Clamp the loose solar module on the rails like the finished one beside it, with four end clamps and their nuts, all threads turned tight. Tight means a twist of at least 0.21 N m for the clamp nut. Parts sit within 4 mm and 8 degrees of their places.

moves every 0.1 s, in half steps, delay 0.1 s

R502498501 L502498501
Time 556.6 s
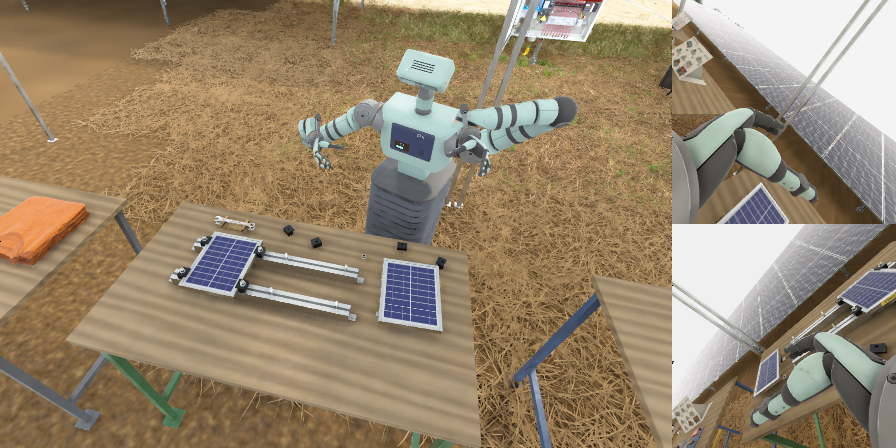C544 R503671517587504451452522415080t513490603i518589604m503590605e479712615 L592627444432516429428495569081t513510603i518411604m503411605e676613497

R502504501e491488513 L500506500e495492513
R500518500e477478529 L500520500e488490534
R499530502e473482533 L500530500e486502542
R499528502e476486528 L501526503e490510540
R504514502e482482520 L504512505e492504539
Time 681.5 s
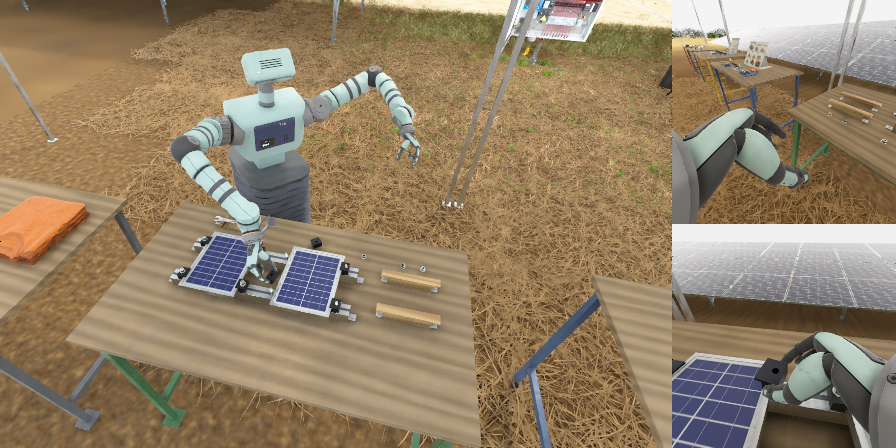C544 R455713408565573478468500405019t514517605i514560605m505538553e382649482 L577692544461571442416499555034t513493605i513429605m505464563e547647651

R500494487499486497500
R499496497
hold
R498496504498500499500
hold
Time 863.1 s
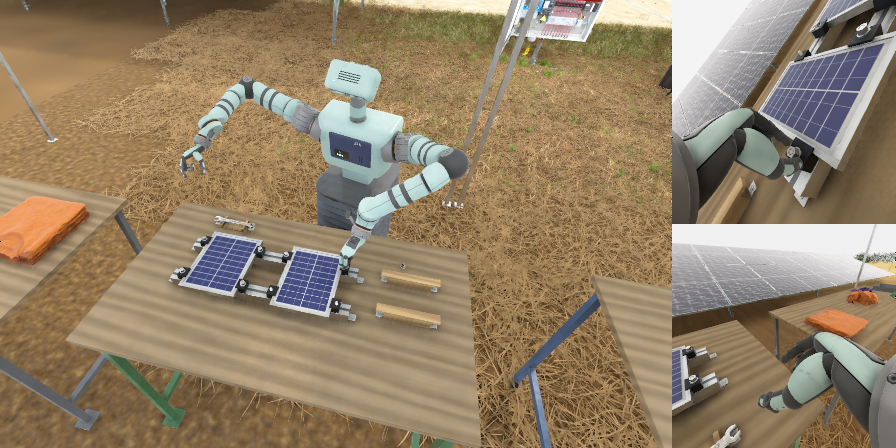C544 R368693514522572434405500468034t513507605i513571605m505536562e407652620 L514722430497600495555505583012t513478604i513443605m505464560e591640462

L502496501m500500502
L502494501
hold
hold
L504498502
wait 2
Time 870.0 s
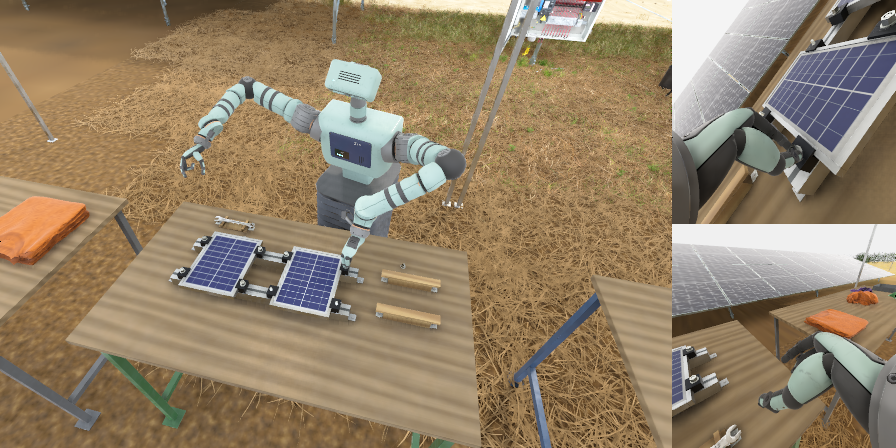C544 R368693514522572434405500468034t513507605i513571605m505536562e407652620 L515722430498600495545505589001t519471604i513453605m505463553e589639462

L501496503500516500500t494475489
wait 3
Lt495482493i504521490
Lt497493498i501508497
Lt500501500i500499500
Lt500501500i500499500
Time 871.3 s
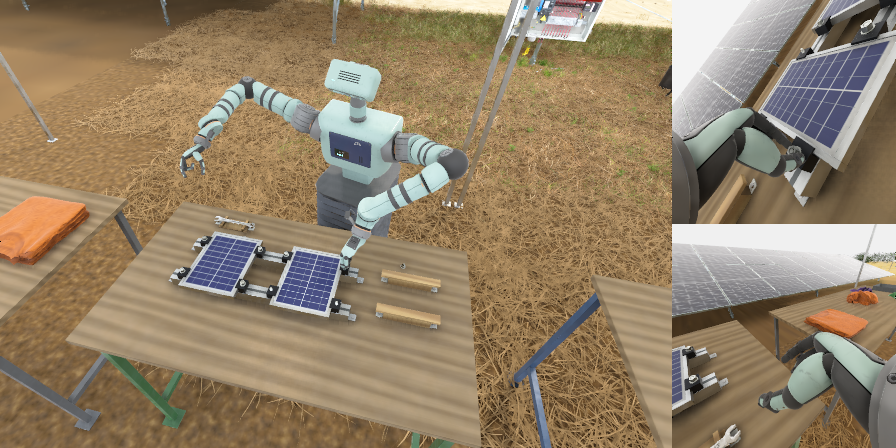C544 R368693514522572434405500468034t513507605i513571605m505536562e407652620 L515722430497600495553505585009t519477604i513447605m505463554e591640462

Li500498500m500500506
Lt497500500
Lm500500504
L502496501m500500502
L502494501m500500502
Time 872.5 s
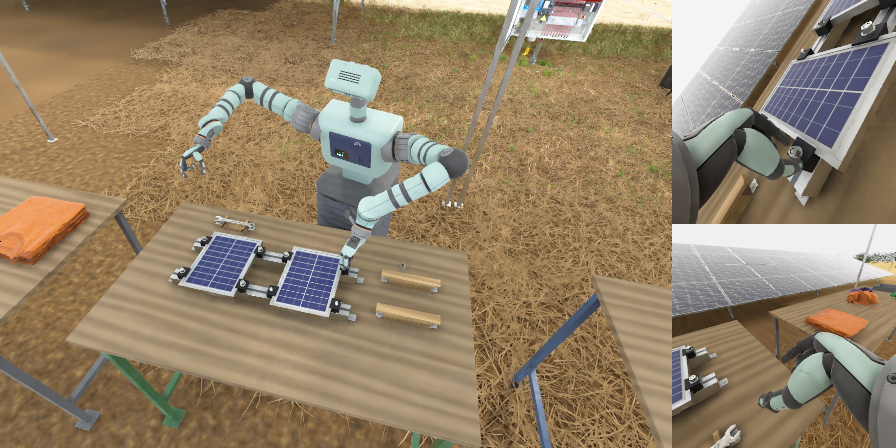C544 R368693514522572434405500468034t513507605i513571605m505536562e407652620 L515721430497600495553505585013t513479604i513443605m505463562e591639462

L505470503502492501500
L510464503502482501500
L516466504500466500500
L519474506498454499500
L521484507500446500500
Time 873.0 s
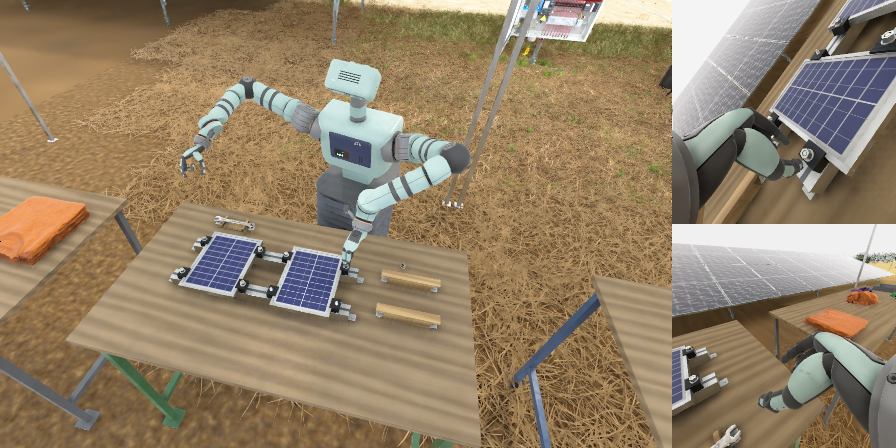C544 R368693514522572434405500468034t513507605i513571605m505536562e407652620 L517714430498600496540505591014t513479604i513441605m505463562e592635464

L524492506500438500500
L526496507501436498500
L527496508501436498500
L527496508500434500500
L527498508500434500500
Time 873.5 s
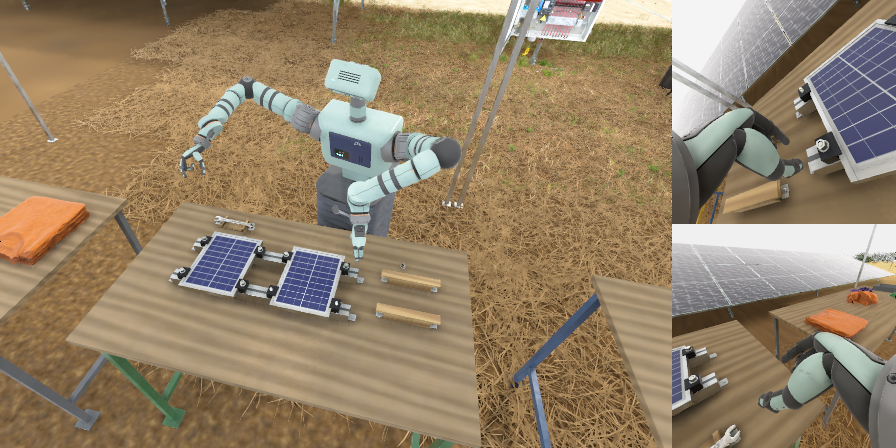C544 R368693514522572434405500468034t513507605i513571605m505536562e407652620 L523712432501600495479505598015t513479604i513441605m505463562e582631464

L527498508501434498500
L527498505501434498500
L527498505501436498500
L527498508501436498500
L527498508500434500500
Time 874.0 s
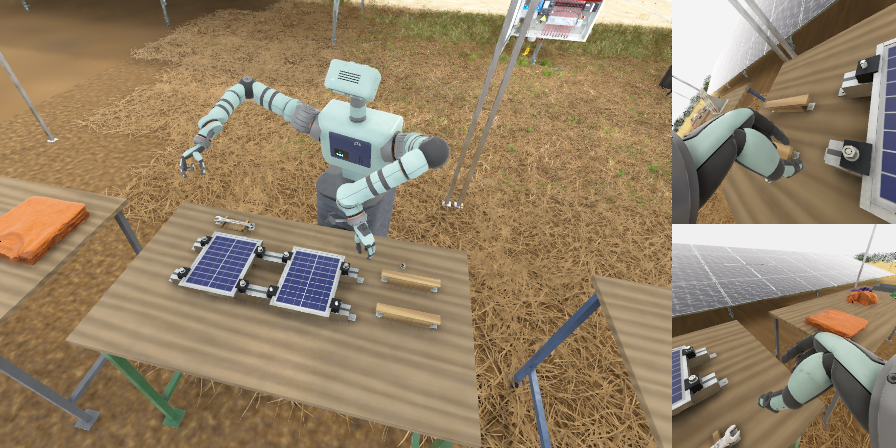C544 R368693514522572434405500468034t513507605i513571605m505536562e407652620 L530712433503600497430504571015t513479604i513441605m505463562e575631464

L528498506500434500500
L528498506501436498500
L527496508501436498500
L527496508500436500500
L527498505500436500500
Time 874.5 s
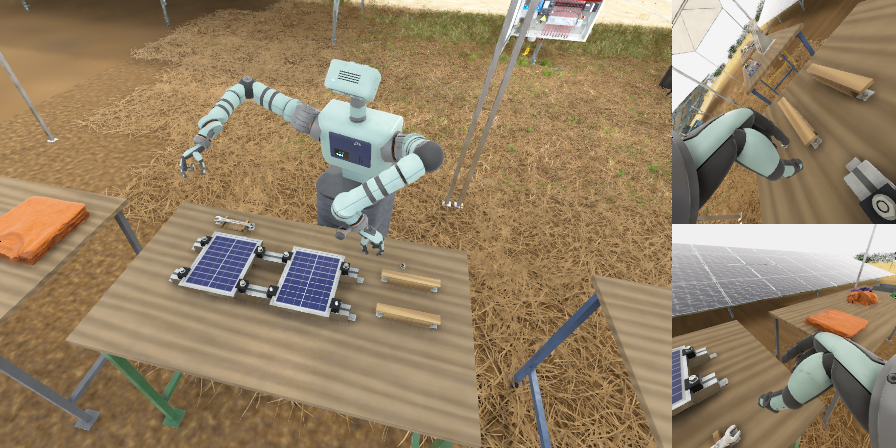C544 R368693514522572434405500468034t513507605i513571605m505536562e407652620 L537712435505600500402505517015t513479604i513441605m505463562e572634462

L527498505500436500500
L528498506501436498500
L528498506501436498500
L528498506500436500500
L529496509500436500500
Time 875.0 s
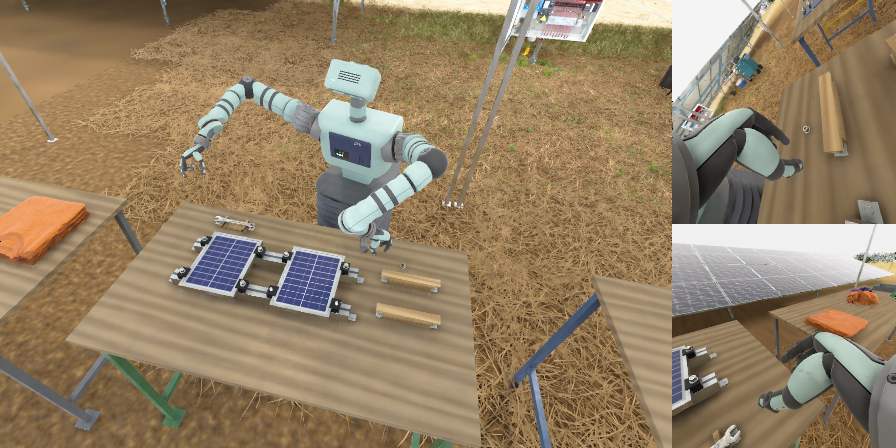C544 R368693514522572434405500468034t513507605i513571605m505536562e407652620 L544712437504600503413505451015t513479604i513441605m505463562e578640460

L529498509500436500500
L528498506500436500500
L528498506500436500500
L528498506502434501500
L528498506502434501500
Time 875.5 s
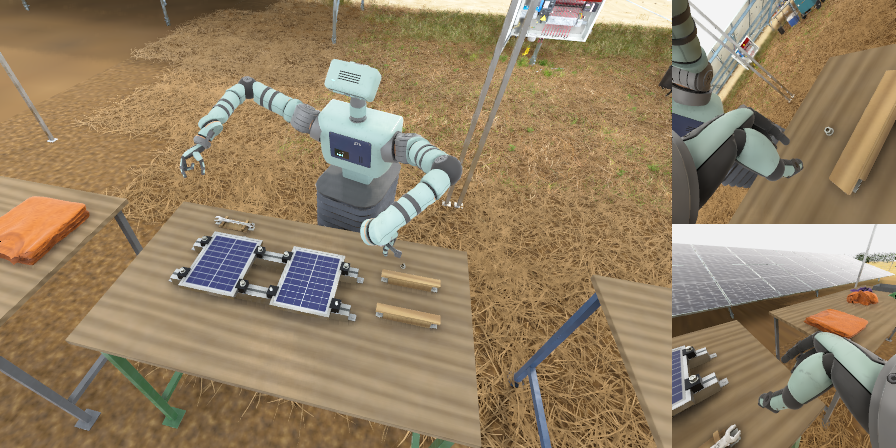C544 R368693514522572434405500468034t513507605i513571605m505536562e407652620 L550712439502600505452505412015t513479604i513441605m505463562e589644460

L527498508500436500500
L529498509500436500500
L529496509500436500500
L527496508500436500500
L527498508500436500500e560504533
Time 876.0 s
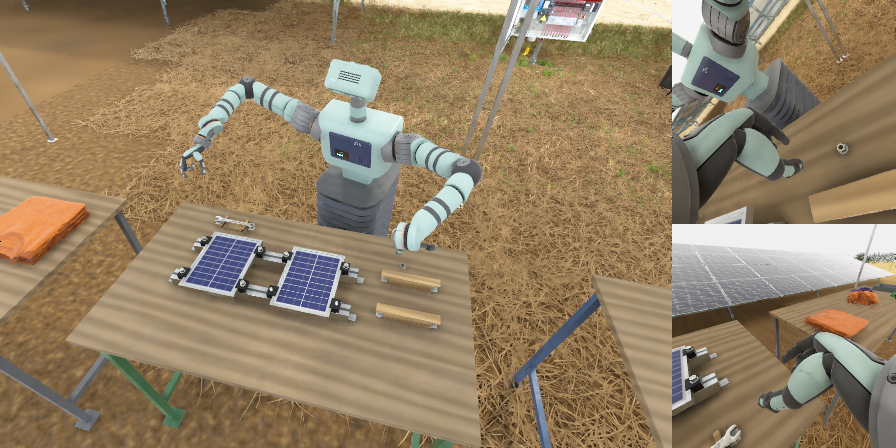C544 R368693514522572434405500468034t513507605i513571605m505536562e407652620 L558712440499600505512505401015t513479604i513441605m505463562e606649464

L527498508502434501500e557496538
L527496508502434501500e558498543
L526496507500436500500
L526496507500438500500
L525498509502442501500
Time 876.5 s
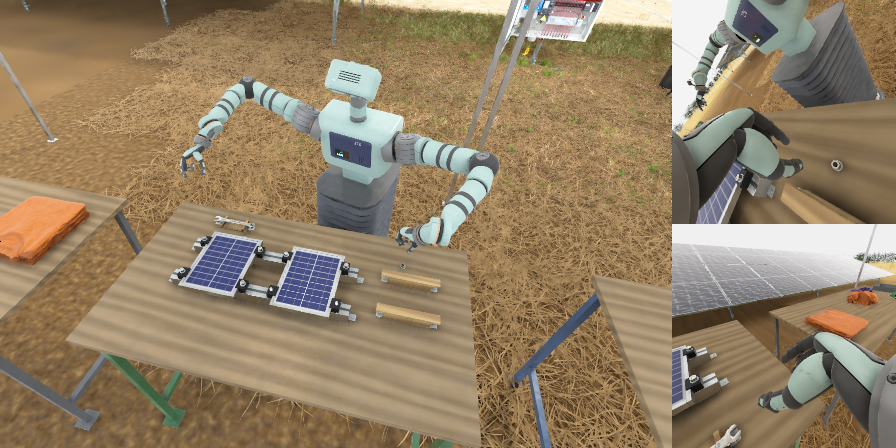C544 R368693514522572434405500468034t513507605i513571605m505536562e407652620 L565712442496600503572505431015t513479604i513441605m505463562e626649478

L519498508502456501500
L511498504501472498500
hold
L502496501500498500500
hold
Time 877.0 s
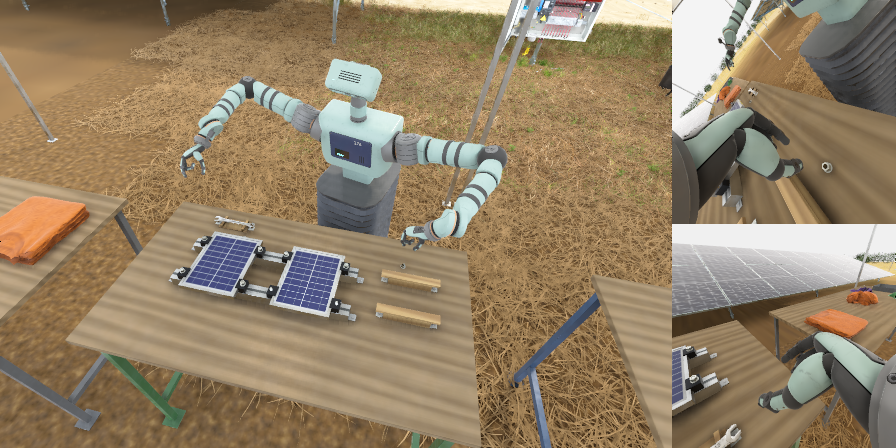C544 R368693514522572434405500468034t513507605i513571605m505536562e407652620 L568712443495600503589505454015t513479604i513441605m505463562e631649484

hold
hold
L501498503
L501500503
L501512503
L499528502500504500500
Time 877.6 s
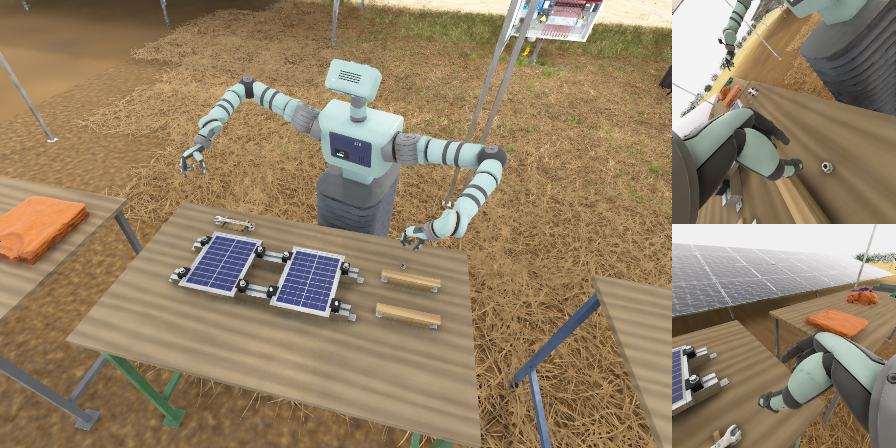C544 R368693514522572434405500468034t513507605i513571605m505536562e407652620 L568712443495600503589506454015t513479604i513441605m505463562e631649484

L498554504500508500500
L498576504500510500500
L498578504497510501500
L498568504497508501500
L500550504
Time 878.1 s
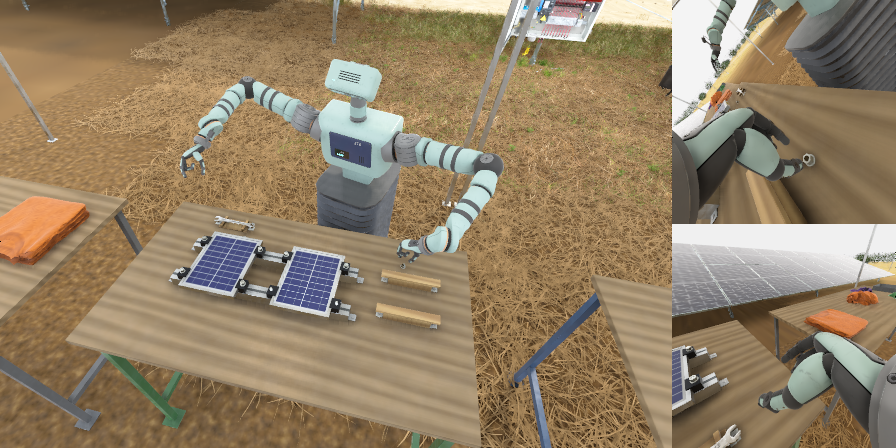C544 R368693514522572434405500468034t513507605i513571605m505536562e407652620 L568730443495600503585506448015t513479604i513441605m505463562e628653479

L501534503
L499520502
L499510502
hold
L502498501
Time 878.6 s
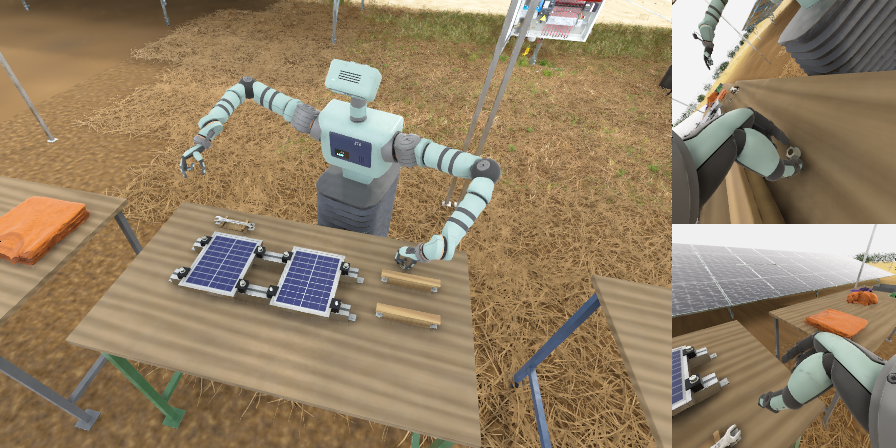C544 R368693514522572434405500468034t513507605i513571605m505536562e407652620 L567738444495600503585506447014t513479604i513441605m505463562e625656475

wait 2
L501496503500504500500t500498500i500501500
L502496501500506500500t500496500i500503500
Le490496492
Lt500496500i500503500
Li500504500
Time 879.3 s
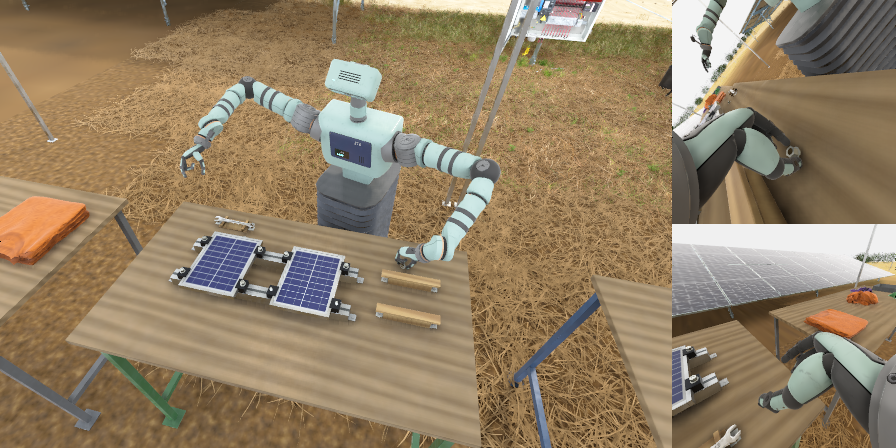C544 R368693514522572434405500468034t513507605i513571605m505536562e407652620 L567738444495600503583506445011t513476604i513443605m505463562e625656475

L501498503t500497500
Lt500497500i500504500
Lt499497500i500504500
Lt499497500i500504500
Lt500499500i500501500
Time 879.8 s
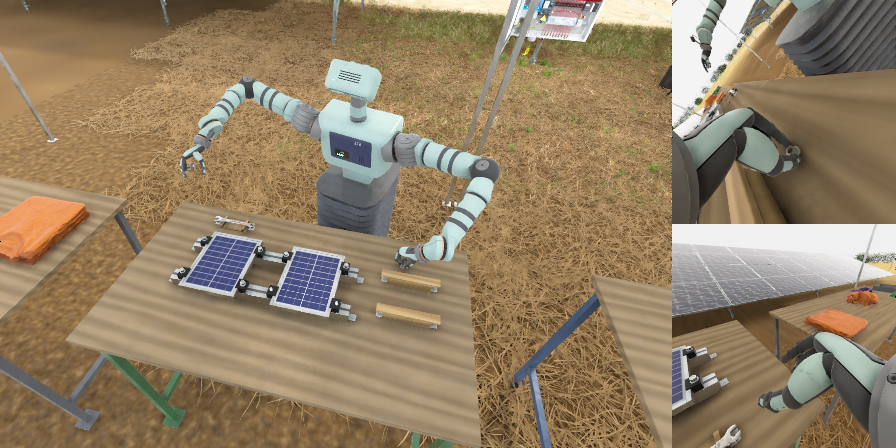C544 R368693514522572434405500468034t513507605i513571605m505536562e407652620 L567738444495600503583506445004t513472604i513448605m505463562e624655475

Lt500497499i500503499
Lt501493498i501507498m500500498
Lt501490497i501510497m500500497
L502492501i502509497
L502482501t501490497i502510497m500500497
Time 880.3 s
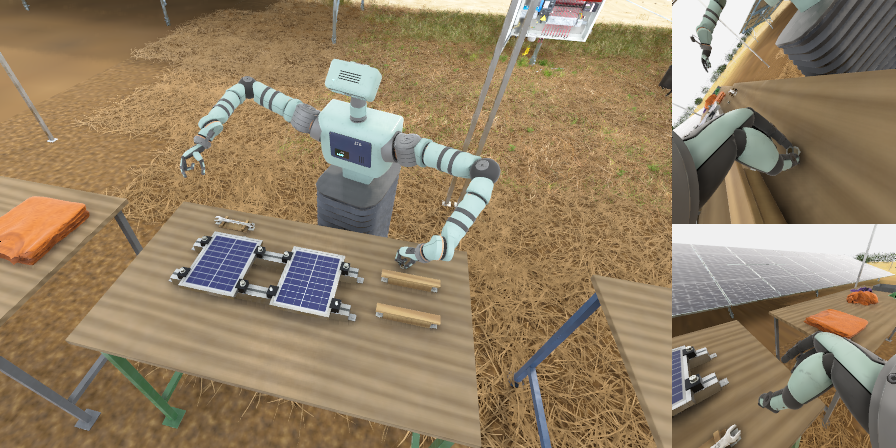C544 R368693514522572434405500468034t513507605i513571605m505536562e407652620 L567738444495600503583506445002t513471604i513450605m505463561e625655475

L501462503
L500440500500498500500m500500497
L499422493500490500500
L496414482500478500500
L495426472502462501500m500500498
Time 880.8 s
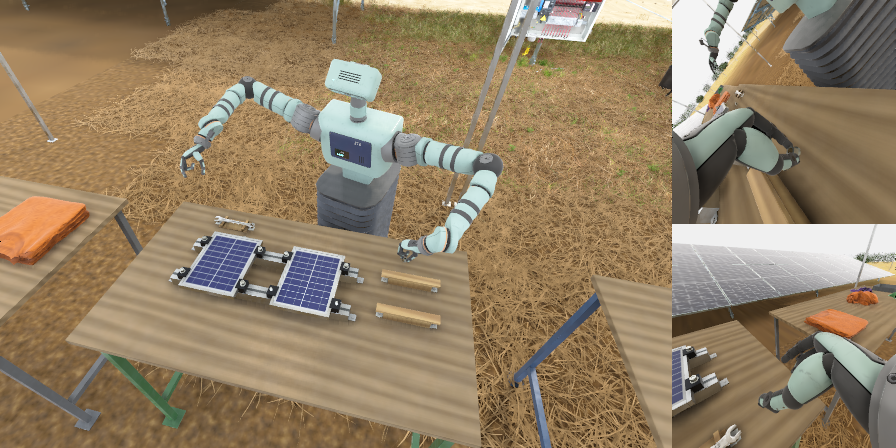C544 R368693514522572434405500468034t513507605i513571605m505536562e407652620 L567726443495600502585505448002t513471604i514450605m506463557e628652479

L492444461502450501500
L492466452500442500500
L491484450500438500500m500500498
L491494450500438500500
L491498454498440499500
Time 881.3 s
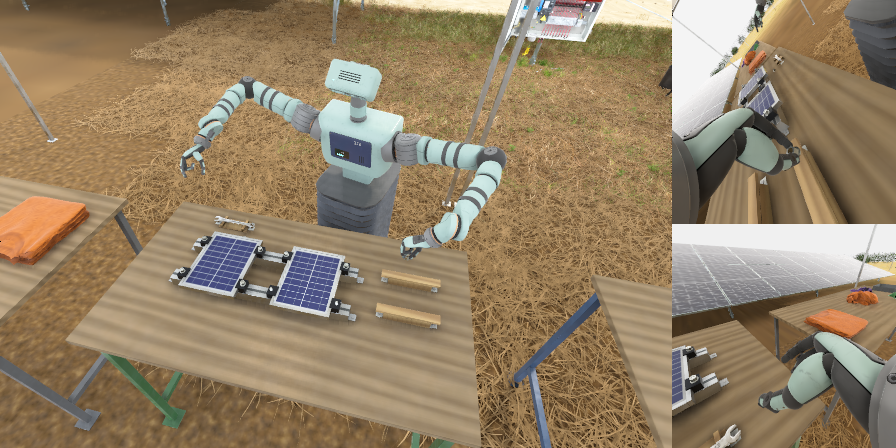C544 R368693514522572434405500468034t513507605i513571605m505536562e407652620 L565713431495600501600505492002t513471604i514450605m506463554e630650483

L493498467497454501500
L497498480499472502500
L500498491500486500500
Lt502489497m500499499
hold
